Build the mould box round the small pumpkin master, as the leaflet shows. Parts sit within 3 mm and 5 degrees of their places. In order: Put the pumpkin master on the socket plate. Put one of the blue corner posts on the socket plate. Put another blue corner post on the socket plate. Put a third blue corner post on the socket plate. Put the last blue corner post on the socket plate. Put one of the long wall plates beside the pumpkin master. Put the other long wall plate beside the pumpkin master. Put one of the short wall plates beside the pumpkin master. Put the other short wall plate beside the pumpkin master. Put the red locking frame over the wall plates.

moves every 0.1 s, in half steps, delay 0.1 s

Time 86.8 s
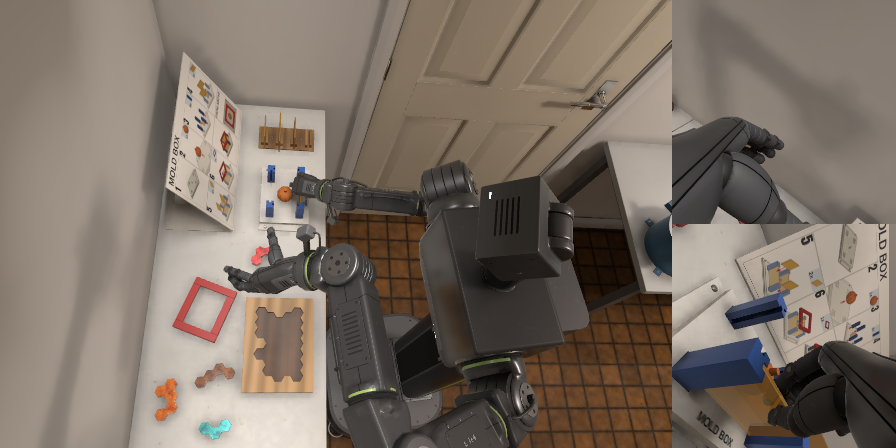C565 R518837429495585552401488511000t511534605i523543604m507545606r492534551l482532546e617791398 L490714331454552572568469566081t513510603i518411604m503410605r489410602l476412586e544679243

R504496499t500499500i500501500m499501500l501500500
R502478502t500499500i501502500m500502500
R500456510t500499500i501502500m500502500
R492440532500498498500t500495499i500506500m500506499r500500501l500500501
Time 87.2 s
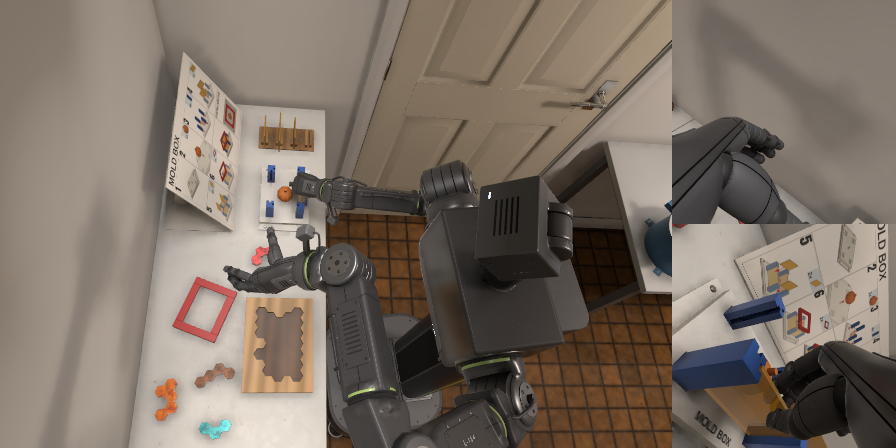C565 R518836429495585552401488511003t511531605i524545605m506548607r492534551l483532546e617791398 L490714331454552572568469566081t513510603i518411604m503410605r489410602l476412586e544679243

R484438560499494496500t501490499i500510500m500510499r500500502
R472450591498490492500t501488500i499513501m499512499l500500501
R464466615496488491500i498510500m499508499r500500502l500500501
R459480631496486491500t501496500i497505500l500500501
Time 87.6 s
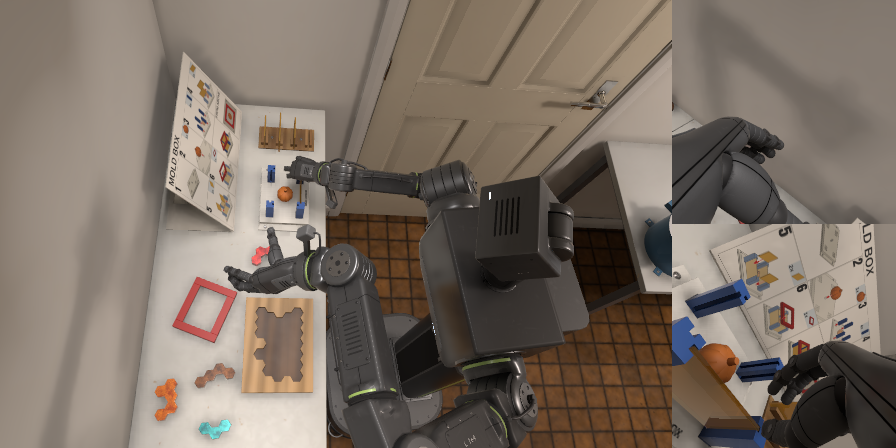C565 R515828438496586551401491508024t512521605i523557605m506559606r492534553l482532547e615787408 L490714331454552572568469566081t513510603i518411604m503410605r489410602l476412586e544679243

R457490637496486493500i497502500r500500502l500500501
R457492639496486493500l500500501
R458494635496488493500r500500502l500500501
R460496626496488493500m500499500
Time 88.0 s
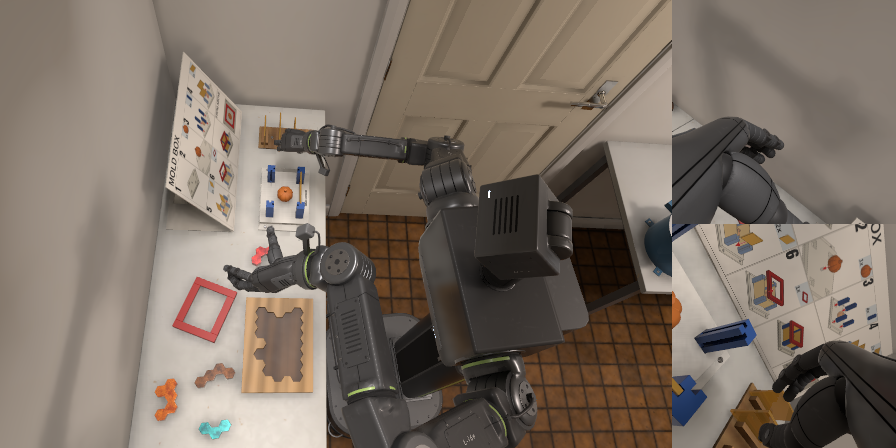C565 R508827460496587549400496500029t513519604i520560605m505561605r492534555l482532548e607777426 L490714331454552572568469566081t513510603i518411604m503410605r489410602l476412586e544679243

R466500615497490495500l500501501
R474508593497492496500
R481516569
R490514543500498498500
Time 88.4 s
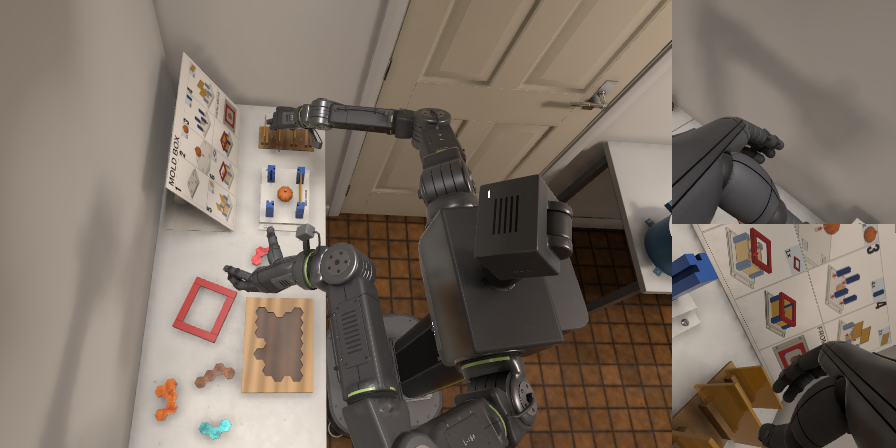C565 R502828477497588546400499494028t513519604i520560605m505560605r492534556l482533550e596766438 L490714331454552572568469566081t513510603i518411604m503410605r489410602l476412586e544679243

hold
hold
hold
hold
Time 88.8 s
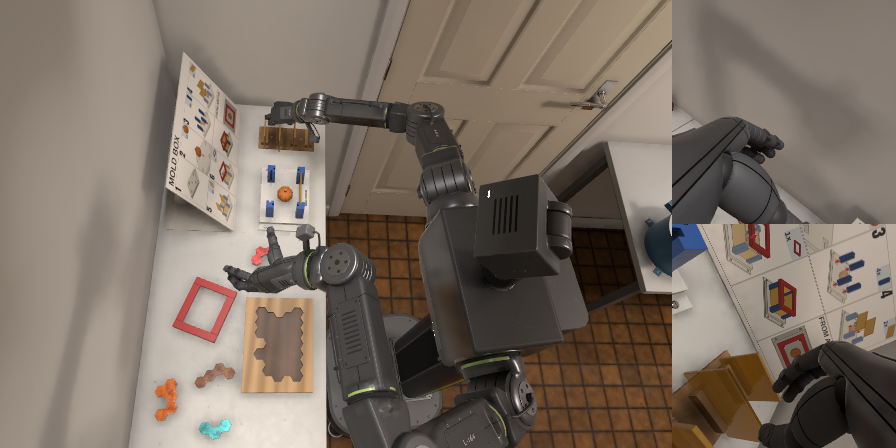C565 R501829481497589546400500494028t513519604i520560605m505560605r492534556l482533550e591763440 L490714331454552572568469566081t513510603i518411604m503410605r489410602l476412586e544679243

hold
R502516502500504500500t500505500i500495500m500495500
R501534504500506502500
R499546506500508502500t500505500i500495500m500495500
R499546504t500504500i500495500m500495500
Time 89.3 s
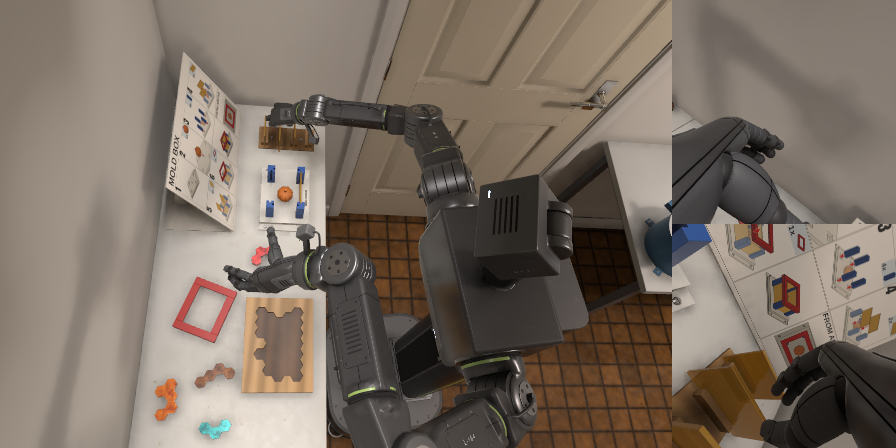C565 R501833481498589546400500496020t513523604i520556605m505556605r492534556l482533550e590765439 L490714331454552572568469566081t513510603i518411604m503410605r489410602l476412586e544679243

R500538502t500504500i500495500m500495500
R502530498t500504500i500495500m500495500
R502518498t500504500i500495500m500495500
Rt500504500i500495500m500495500
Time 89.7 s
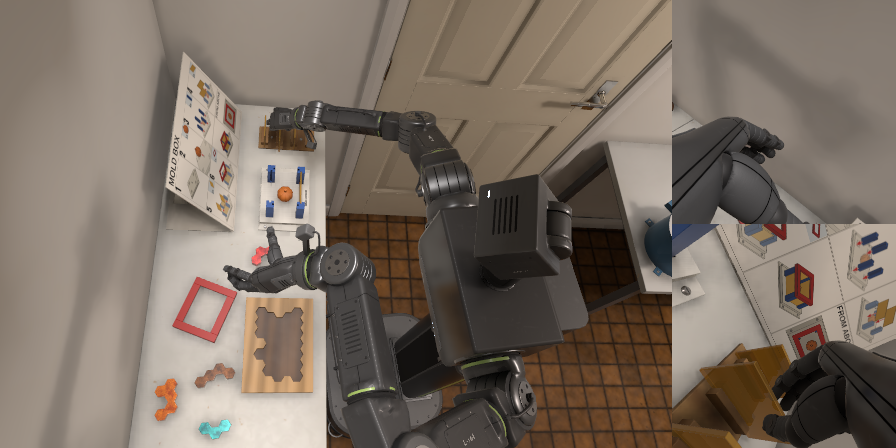C565 R501839482499589546400500498010t513527605i520550605m505550605r492534556l482533550e587769437 L490714331454552572568469566081t513510603i518411604m503410605r489410602l476412586e544679243

Rt500505500i500495500m500495500
Rt500505500i500494500m500495500
Rm500496500
Rt501511496i498495497m500495497r500500499
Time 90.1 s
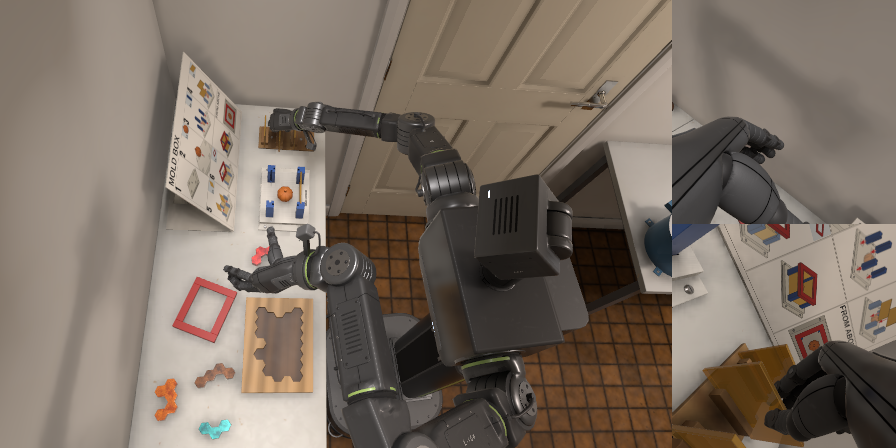C565 R501840482498588547400499498001t513531605i521545606m505545606r492534556l482533550e587769437 L490714331454552572568469566081t513510603i518411604m503410605r489410602l476412586e544679243

Rt503523490i497490495m499491494r500500497l501500498
Rt504531483i496487492m499487491
Rt504528484
Rt504529484i495485493m499486492r500500498l500500498
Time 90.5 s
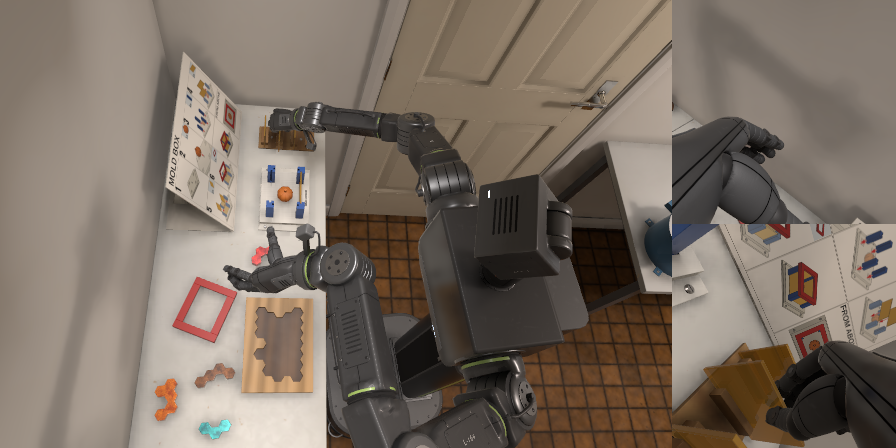C565 R501840482499588547400500498000t513533604i522544605m504544605r492534553l483533548e587769437 L490714331454552572568469566081t513510603i518411604m503410605r489410602l476412586e544679243

Rr500500498
Rr500500498l500500498
Rm498486492r500500498l501501498
hold
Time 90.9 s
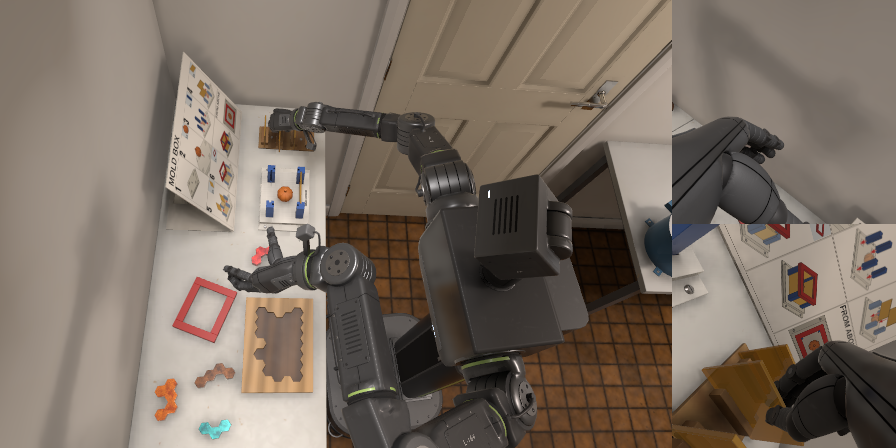C565 R501840482498588547400499498000t513533604i521544605m506544605r492534551l482533546e587769436 L490714331454552572568469566081t513510603i518411604m503410605r489410602l476412586e544679243

R504496497r500500498l500501498
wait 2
Rr499501499l500501499
hold
R504498499
Rl501498502
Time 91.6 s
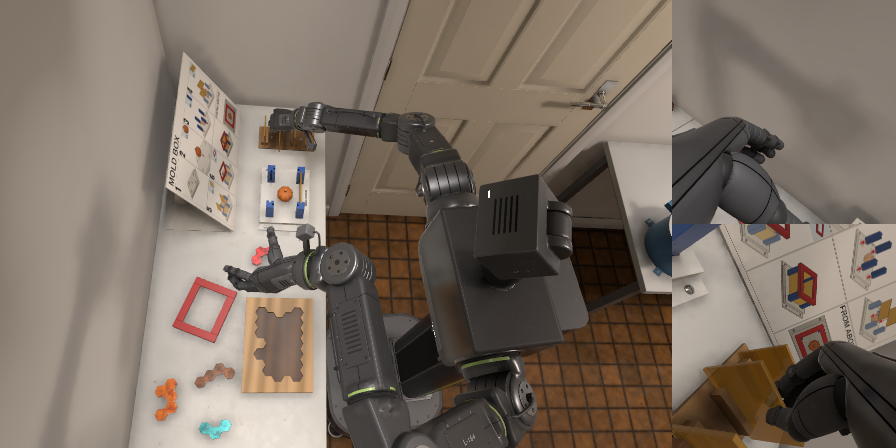C565 R501840482498588547400499498000t513533604i521544605m505544605r491534548l482535543e587769437 L490714331454552572568469566081t513510603i518411604m503410605r489410602l476412586e544679243

hold
Rr500500499l501498502
hold
Rl501499501
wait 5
R502490498
R502482498
R502472498
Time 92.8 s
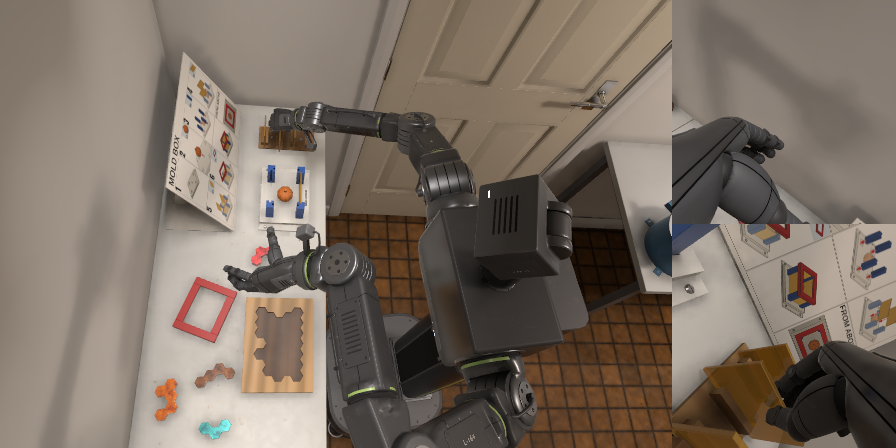C565 R501839482498588547400499498000t513533604i521544605m505544605r492534548l483532545e587769437 L490714331454552572568469566081t513510603i518411604m503410605r489410602l476412586e544679243

R503462495
R501452485500502500500
R500442471
R497430447498502502500
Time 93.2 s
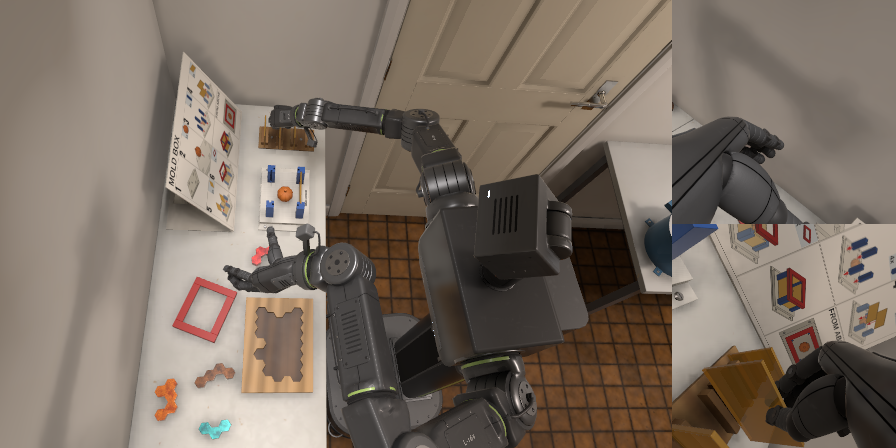C565 R501834481499588547400500498000t513533604i521544605m505544605r492534548l483532545e589767438 L490714331454552572568469566081t513510603i518411604m503410605r489410602l476412586e544679243

R497422425499502504500
R495416405497502505500
R494414391497502505500
R492422379497504505500
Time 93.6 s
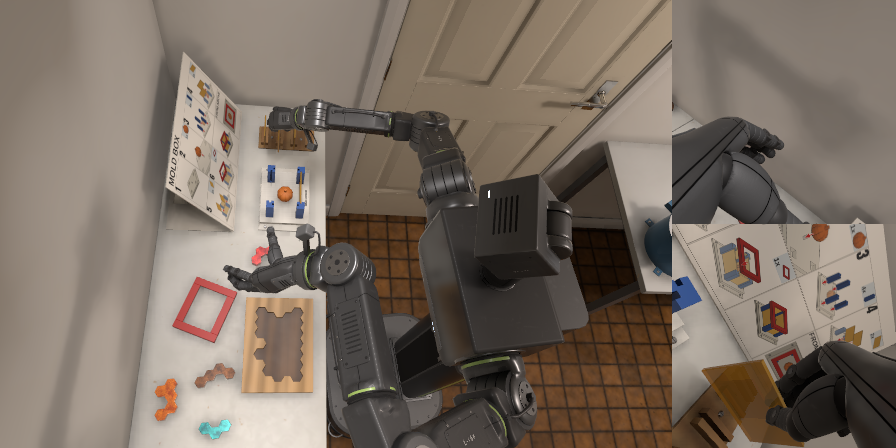C565 R500822470497589546400498499000t513533604i521544605m505544605r492534548l483532545e595768437 L490714331454552572568469566081t513510603i518411604m503410605r489410602l476412586e544679243

R490432369497504507500
R490452361495504507500
R490468359
R491488365495502505500
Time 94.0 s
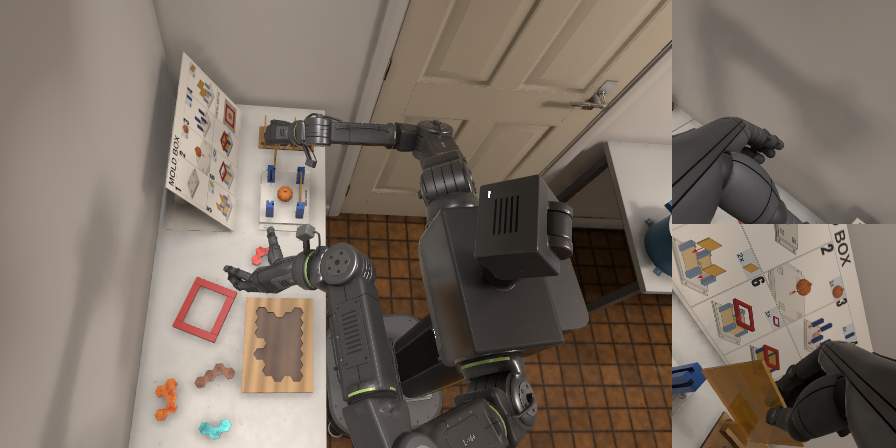C565 R498813450496590544400495501000t513533604i521544605m505544605r492534548l483532545e598772433 L490714331454552572568469566081t513510603i518411604m503410605r489410602l476412586e544679243

R491502377495502505500
R492516402
R495524425
R497520454498500502500
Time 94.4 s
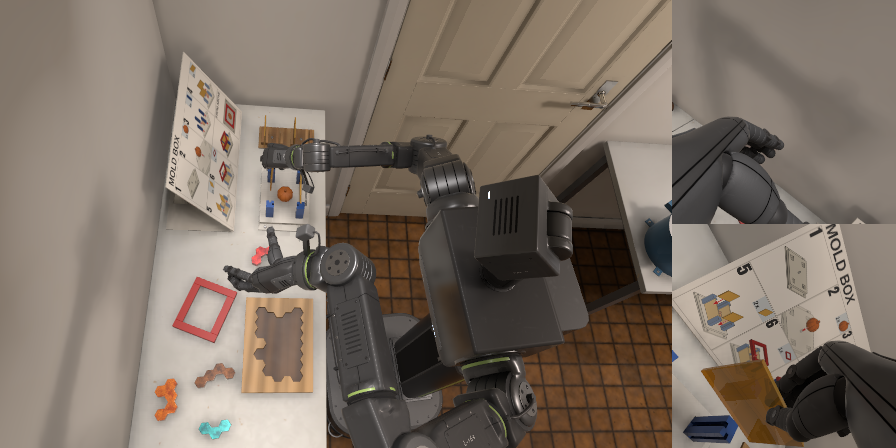C565 R497814432494590543400492502000t513533604i521544605m505544605r492534548l483532545e596779427 L490714331454552572568469566081t513510603i518411604m503410605r489410602l476412586e544679243

hold
hold
hold
hold
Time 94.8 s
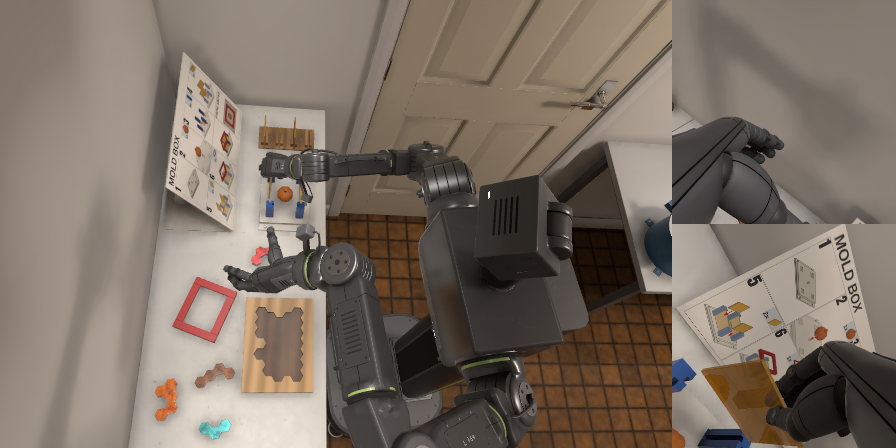C565 R496816428494590542400492503000t513533604i521544605m505544605r492534548l483532545e596782424 L490714331454552572568469566081t513510603i518411604m503410605r489410602l476412586e544679243

R502502502498492500500
R503506504496486499500
R503510504
R504512501
R504514501
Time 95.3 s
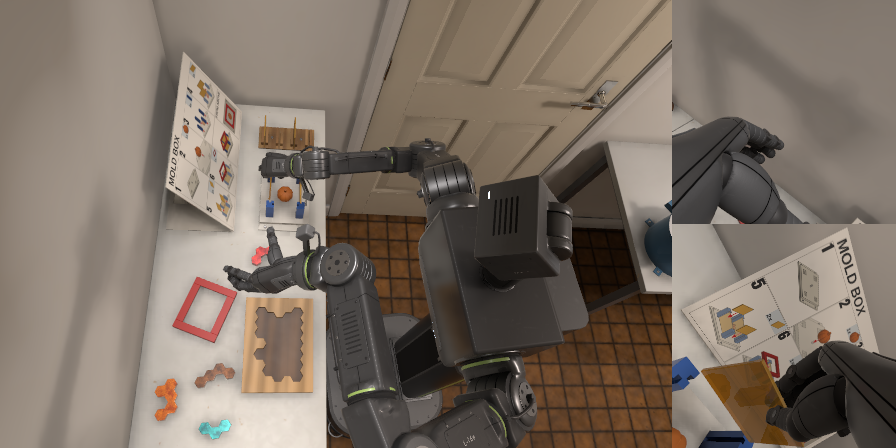C565 R496817429492591540400492498000t513533604i521544605m505544605r492534548l483532545e596781426 L490714331454552572568469566081t513510603i518411604m503410605r489410602l476412586e544679243

R504514499
R502514502
R502512502
R501512504
